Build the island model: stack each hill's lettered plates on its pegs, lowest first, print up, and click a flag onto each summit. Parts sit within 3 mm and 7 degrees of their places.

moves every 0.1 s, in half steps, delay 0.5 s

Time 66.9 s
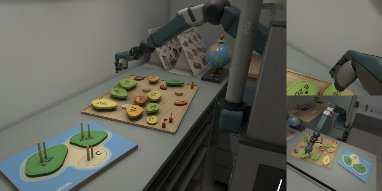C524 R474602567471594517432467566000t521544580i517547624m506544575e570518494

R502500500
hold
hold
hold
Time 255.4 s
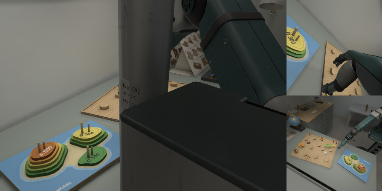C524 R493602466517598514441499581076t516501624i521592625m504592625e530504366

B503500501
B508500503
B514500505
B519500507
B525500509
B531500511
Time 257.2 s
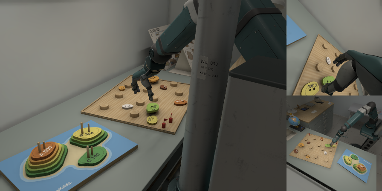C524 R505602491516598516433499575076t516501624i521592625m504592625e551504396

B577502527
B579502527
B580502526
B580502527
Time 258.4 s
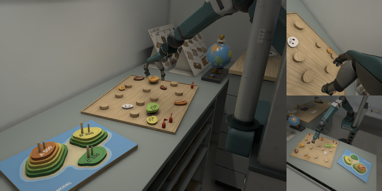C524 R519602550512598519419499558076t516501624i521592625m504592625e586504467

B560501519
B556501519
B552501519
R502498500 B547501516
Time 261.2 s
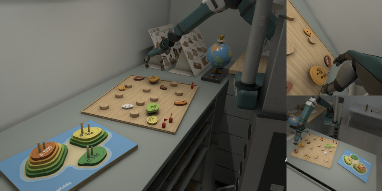C524 R520610604508598521409499540078t516500624i521593625m504593625e600508538

hold
hold
hold
hold
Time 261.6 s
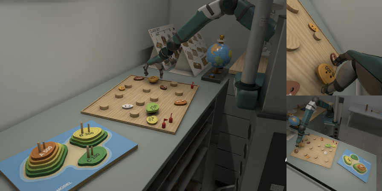C524 R520621604508598520409499540079t516500624i521593625m504593625e597514541

hold
hold
R500498502
hold
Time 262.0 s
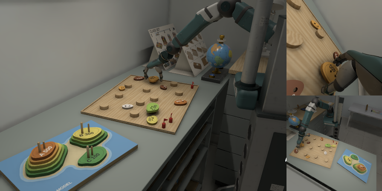C524 R520625604508598520408499540079t516500624i521593625m504593625e596517542

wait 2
Rt500514500i500488500m500488500
hold
Rt500513500i500488500m500488500
Rt500505500i500494500m500493500
Rt500507500m500499499
Rt500516499i500491499m500498499
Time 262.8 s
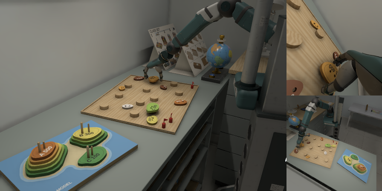C524 R520625604508598520409499540078t516500624i521593625m504593625e596517542

Rt501523497i499487499m500496499
Rm500495499
Rt502523496i499484498m500491499
Ri500483497
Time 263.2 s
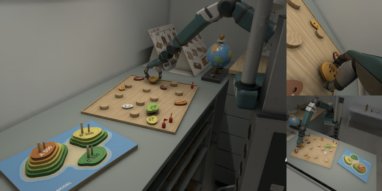C524 R520625604508598520409499540056t516510624i521582625m504581626e596517542

hold
hold
hold
R497476497
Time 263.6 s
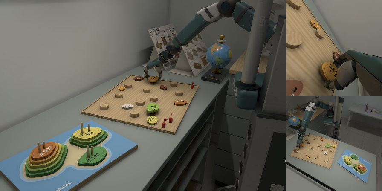C524 R520625604508598520409499540054t515513624i521582626m504582625e596517542

R494452491500498500500
R484438475500496500500
R472438459500492500500
R456436442500488500500
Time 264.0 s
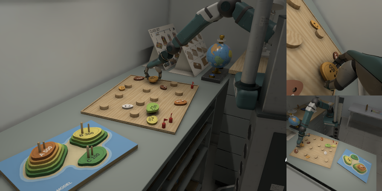C524 R520625604508598520409499540054t515512624i522581625m504581625e596517542

R450434434500486500500
R455442439500488500500
R467456454500490500500
R480478476
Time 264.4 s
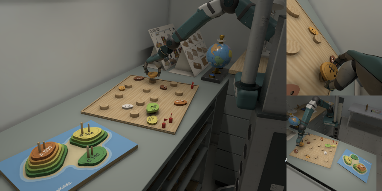C524 R518616601507598521408498539054t515512624i522581625m504581625e597512539

R491492488
hold
hold
Rt503524496i498485498
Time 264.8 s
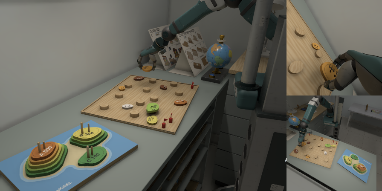C524 R509604589505598522405498530054t515512624i522581625m504581625e597506532

B497500499
B491500496
R500498500 B483500492
B475500489
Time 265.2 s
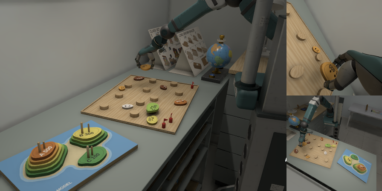C524 R507602587505598521404498529054t515512624i522581625m504581625e597505530

B468500487
B462501484
Rt500524496m501493498 B457501480
R502500501 B451501478
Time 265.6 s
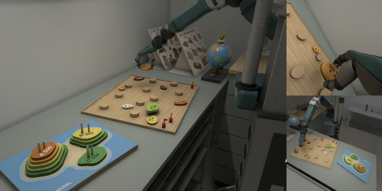C524 R507602586505598521404498529054t517512624i521581625m504580625e597505529

B445501477
B439501474
B436502472
B432502469
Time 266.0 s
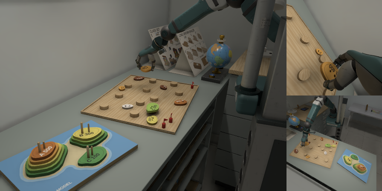C524 R508602579506598521406498534054t517512624i521581625m504580625e596505519

B428502468
B426502469
B424502467
B423503465
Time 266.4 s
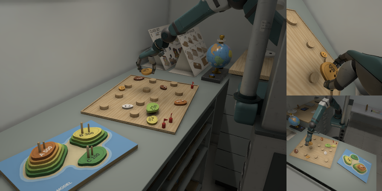C524 R508602566507598521408498540054t516512624i521581625m504581625e592505502

B422503465
B422503466
B423502468
B425502468
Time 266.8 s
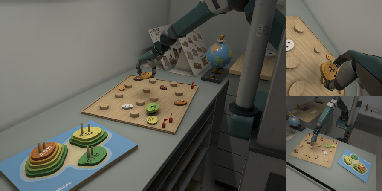C524 R508602551509598520412498548054t516512624i521581625m504581625e585505479

B428502468
B430502468
B433502471
B437502473
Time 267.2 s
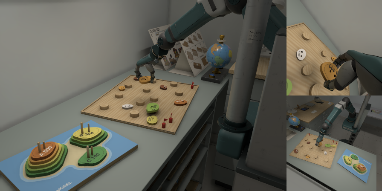C524 R506602534511598519418498557054t516512624i521581625m504581625e576505456

B442502475
B447502477
B453501481
B460501484
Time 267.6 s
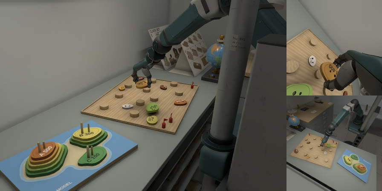C524 R503602521513598518422498563054t516512624i521581625m504581625e565505434

R500500500 B466501486
B472501487
B479501492
B486501495
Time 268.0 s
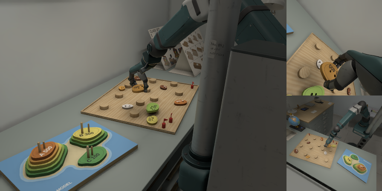C524 R499602507514598517428498569054t516512624i521581625m504581625e554505417

B493500497
hold
Rt500524496i500484498m501493499
hold
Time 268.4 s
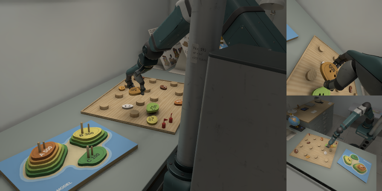C524 R496602500515598516431498572054t516512624i521581625m504581625e547505407

hold
hold
hold
hold
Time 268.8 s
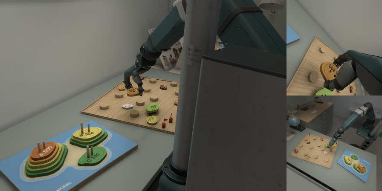C524 R495602499515598516431498572054t516512624i521581625m504581625e545505405

hold
hold
hold
hold
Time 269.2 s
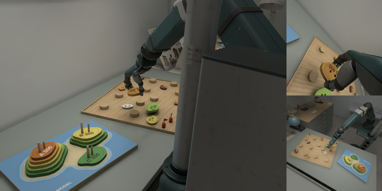C524 R495602499515598516431498573054t514512624i522581625m505581625e545505405

hold
Rt503524496
R500506500
R498528499
R498552499499502502500
R495570497
R495574497
R498568499
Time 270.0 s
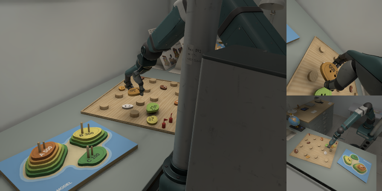C524 R496602499515598516431498573054t515512624i522581625m505581625e545505405

R500556500
R500544500
R500530498
R500516498
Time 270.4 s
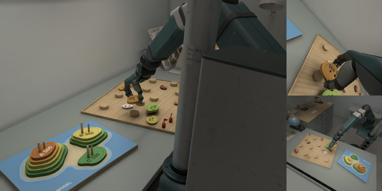C524 R495613499514598515432498573054t515512624i522581625m505581625e544509408

hold
hold
Rt502516498i499490499m500495499
Rt500504500i500498500m500499500
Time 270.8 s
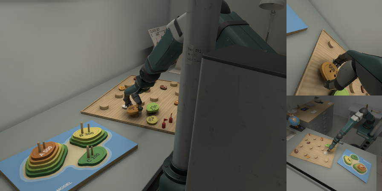C524 R495624499514598515432498573054t515512624i522581625m505581625e542516411

Rt500498500i500502500m500502500
Rt500496500i500503500m500504500
Rt500494500i500506500m500507500
Rt500490500i500511500m500510500
Rt500492500i500508500m500507500
Rt500496500i500504500
R502490500498504500500
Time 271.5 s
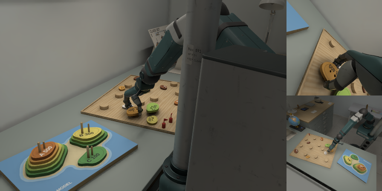C524 R495625499514598515432498573057t515511624i522582625m504582625e541517412

R504464499493508504500
R505444497485520508500
R513450493471540515500
R518470490460558522500
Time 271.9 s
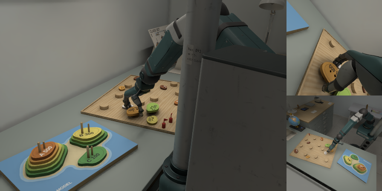C524 R494625499514598515432498573075t515502625i522592625m504591626e541517412

R520486487456568523500
R521488485455570521500
R523488482457574516500
R523488484458576514500
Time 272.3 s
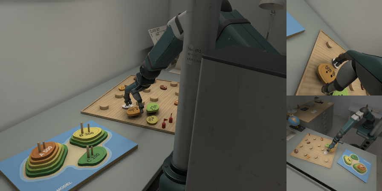C524 R495619498512599510437500577076t515501624i522593625m504592625e542514410

R523490482461576509500
R522490481463576507500
R522490479464580502500
R524490478465580500500
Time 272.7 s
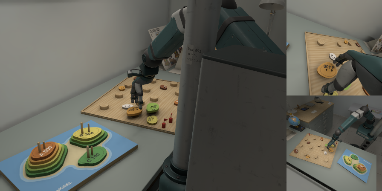C524 R498615494495598478475520595076t515501624i522593625m504592625e545513411

R522488479468580495500
R521488477469580491500
R519488475470580486500
R519488475471580482500
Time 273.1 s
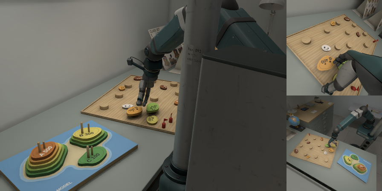C524 R502612490471588461523546586076t515501625i522593625m504592625e546513412

R516486474472578478500
R516484474473578473500
R514484472476576469500
R513484475479576464500
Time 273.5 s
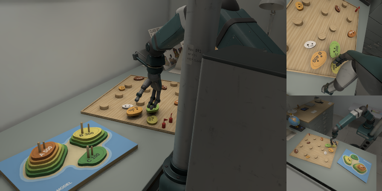C524 R505609486451580465564560548076t515501625i522593625m504592625e547514413

R512486473480574459500
R511486475481570455500
R509486475485566452500
R510488479489560453500
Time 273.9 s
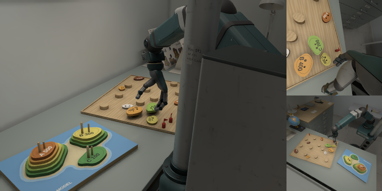C524 R509607481448582478585552494076t515501625i522593625m504592625e546516414

R509490484491546459500
R506494488493532471500
R503498493496516484500
hold
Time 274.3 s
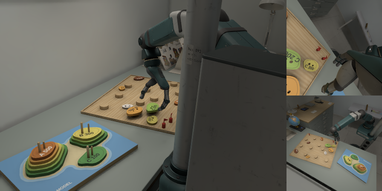C524 R512604477462592490581528449076t515501625i522593625m504592625e543523416

hold
R500500500500500500500
hold
hold
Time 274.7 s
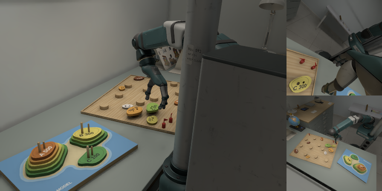C524 R515602473490599493559500419076t515501625i522593625m504592625e540533419

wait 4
B501500501
B507500507
B518500517
R500500500 B531501529
B542501539
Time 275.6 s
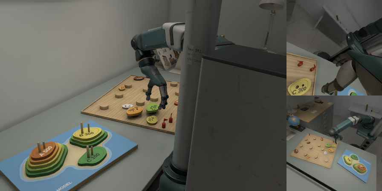C524 R515602472492599492557498418076t515501625i522593625m504592625e539534419

R498500500 B552502547
B559503554
B565504560
B568504562
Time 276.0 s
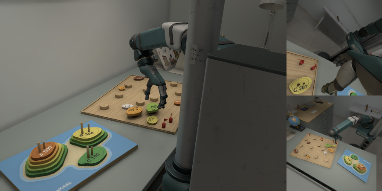C524 R514602474492599492559498419076t515501625i522593625m504592625e540534421

R500500498 B571504563
B570504564
B567504562
B561503557
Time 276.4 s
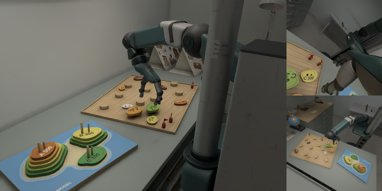C524 R510602480493599491569498427076t515501625i522593625m504592625e542534431

B555503549
B546502542
B536502533
R500500500 B524501521
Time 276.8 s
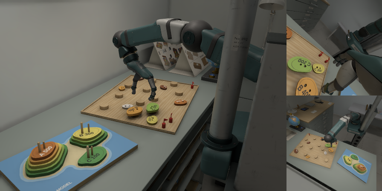C524 R502602491495599490582498443076t515501625i522593625m504592625e543534447

B512501510
R502498501
hold
hold
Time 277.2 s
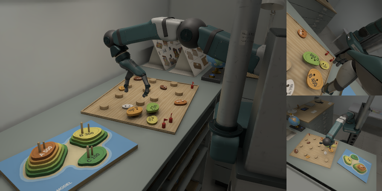C524 R495602497497599490589498455076t515501625i522593625m504592625e542534460

hold
B500500500
hold
hold
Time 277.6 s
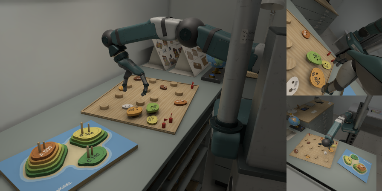C524 R494602499497599490590498457076t515501625i522593625m504592625e542534464

hold
hold
R500504500t500498500i499501500m500502500
R503526503502502500500
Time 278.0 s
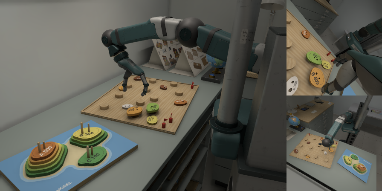C524 R494602498497599490590498457076t515501625i522593625m504592625e542534464

R505552505502504500500
R505564505502504500500
R505562503
R502556501502502500500
R502554501
R500550500
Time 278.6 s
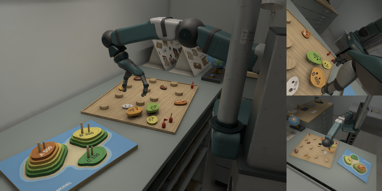C524 R494602498497599490590498457078t515500624i521593625m504593625e541534464

R500546500
R500528500
hold
hold
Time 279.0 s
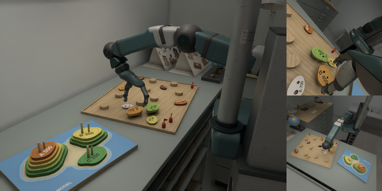C524 R495616499497600491589498454080t515499624i521594625m504594625e541540466

hold
hold
hold
hold
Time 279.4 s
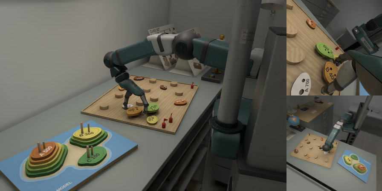C524 R495625500497600491589498454080t515499624i521594625m504594625e540545466

R502500501
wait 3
Rt500506500i500495500m500494500
Rt500512500i500489500m500488500
Ri500489500m500488500
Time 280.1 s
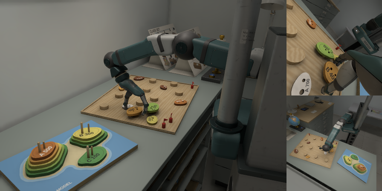C524 R495625500497600491589498454080t515499624i521594625m504594625e540545466

Rt500511500i500489500m500488500
Rt500510500i500490500m500495500
Rt500499500i501500500m500500499
Rt501509499i500496499m500499499
Rt501518498i500491499m500495499
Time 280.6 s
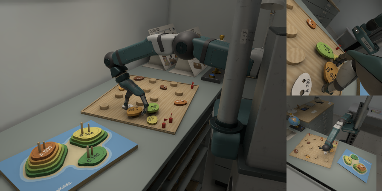C524 R495625500497600491589498454069t515504625i521589626m504588626e540545466

Rt502524497i499486498m500493499
Rt501522497
Rt501523497i499483498m500490499
Rm500490498
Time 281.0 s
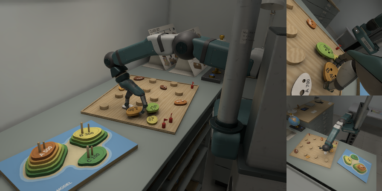C524 R495625500497600491589498454057t515509625i521582626m504581626e540545466

hold
R500496500
R498474500499496504500
R494454501496488511500
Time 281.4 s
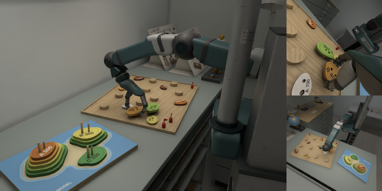C524 R495625500497600491589498454055t515511624i521581625m504580625e540545466

R488454501493474524500
R482470502489458533500
R474482504487444542500
R470486505488434548500
R468486503491428549500
R466486504494426546500
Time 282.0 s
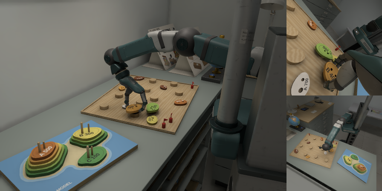C524 R495621500494599490590501457055t515511625i521581625m503580625e541541466

R464488504499424541500
R464486504503422540500
R464486504507420537500
R464486502510420535500
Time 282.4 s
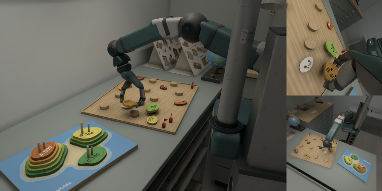C524 R489616500473593475596525491055t515511625i521581625m503580625e544528464

R462486503514420532500
R461484501517420529500
R461484501520420526500
R461486499524420523500
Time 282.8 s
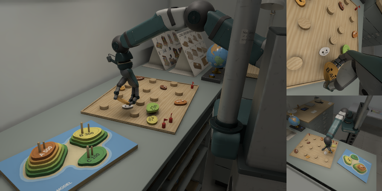C524 R481613500465583456576552538055t515511625i521581625m503580625e547519462

R460484497527420520500
R462484496531422519500
R462484496535424517500
R464484494538424514500
